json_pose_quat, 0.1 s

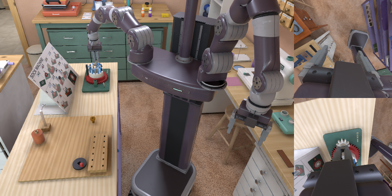R -129 -685 938, 0 0 -100, -62 78 1, 13. L 271 388 1154, 0 0 -100, 0 -100 0, 94. Base. Camera 924 372 1738, -68 -40 -62, -53 85 3
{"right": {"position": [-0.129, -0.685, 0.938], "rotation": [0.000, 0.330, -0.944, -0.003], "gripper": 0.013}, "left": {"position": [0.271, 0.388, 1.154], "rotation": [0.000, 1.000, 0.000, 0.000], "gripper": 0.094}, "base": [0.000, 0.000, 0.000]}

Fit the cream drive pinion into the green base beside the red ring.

{"right": {"position": [-0.130, -0.685, 0.933], "rotation": [0.001, 0.330, -0.944, -0.002], "gripper": 0.000}, "left": {"rotation": [0.001, 1.000, 0.000, 0.000]}}
